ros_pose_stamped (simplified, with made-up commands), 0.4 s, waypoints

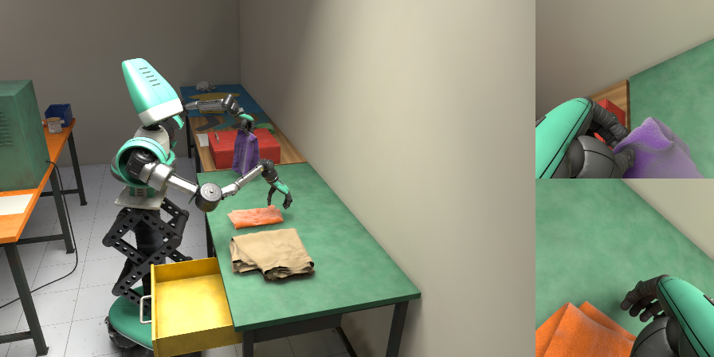R 590 11 875, -20 -4 -98, 96 19 -21, 60, tips 15 9 125, 21 84 125, 4 84 125, -13 84 122, -27 85 109. L 442 415 1076, 1 1 -100, -83 -56 -2, 0, tips 16 -45 121, 19 -61 126, 2 -60 126, -12 -53 122, -28 -54 109. Base. Camera 509 -1729 1841, 2 90 -43, 100 -2 1
right_pose: {position: {x: 0.5902, y: 0.0110, z: 0.8748}, orientation: {x: -0.630, y: -0.770, z: 0.079, w: 0.067}}
right_gripper: {position: 0.0598}
right_thumb: {thumb_x: 0.0150, thumb_y: 0.0094, thumb_z: 0.1245}
right_index: {index_x: 0.0208, index_y: 0.0842, index_z: 0.1251}
right_middle: {middle_x: 0.0042, middle_y: 0.0842, middle_z: 0.1252}
right_ring: {ring_x: -0.0125, ring_y: 0.0841, ring_z: 0.1220}
right_little: {little_x: -0.0265, little_y: 0.0849, little_z: 0.1089}
left_pose: {position: {x: 0.4419, y: 0.4152, z: 1.0757}, orientation: {x: -0.882, y: 0.471, z: -0.003, w: 0.010}}
left_gripper: {position: 0.0005}
left_thumb: {thumb_x: 0.0163, thumb_y: -0.0449, thumb_z: 0.1210}
left_index: {index_x: 0.0193, index_y: -0.0608, index_z: 0.1256}
left_middle: {middle_x: 0.0025, middle_y: -0.0601, middle_z: 0.1259}
left_ring: {ring_x: -0.0124, ring_y: -0.0525, ring_z: 0.1218}
left_little: {little_x: -0.0281, little_y: -0.0544, little_z: 0.1091}
base: {forward: 0.0000, left: 0.0000, turn_left: 0.000}

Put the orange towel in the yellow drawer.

right_pose: {position: {x: 0.5926, y: 0.0119, z: 0.8237}, orientation: {x: -0.640, y: -0.764, z: 0.063, w: 0.055}}
right_gripper: {position: 0.0608}
right_thumb: {thumb_x: 0.0151, thumb_y: 0.0088, thumb_z: 0.1245}
right_index: {index_x: 0.0207, index_y: 0.0847, index_z: 0.1251}
right_middle: {middle_x: 0.0042, middle_y: 0.0848, middle_z: 0.1252}
right_ring: {ring_x: -0.0125, ring_y: 0.0845, ring_z: 0.1220}
right_little: {little_x: -0.0276, little_y: 0.0872, little_z: 0.1090}
left_pose: {position: {x: 0.4419, y: 0.4152, z: 1.0760}, orientation: {x: -0.882, y: 0.471, z: -0.003, w: 0.010}}
left_gripper: {position: 0.0000}
left_thumb: {thumb_x: 0.0197, thumb_y: -0.0690, thumb_z: 0.1077}
left_index: {index_x: 0.0200, index_y: -0.0398, index_z: 0.1170}
left_middle: {middle_x: 0.0041, middle_y: -0.0479, middle_z: 0.1201}
left_ring: {ring_x: -0.0124, ring_y: -0.0523, ring_z: 0.1218}
left_little: {little_x: -0.0280, little_y: -0.0543, little_z: 0.1091}
base: {forward: -0.0001, left: 0.0000, turn_left: 0.000}
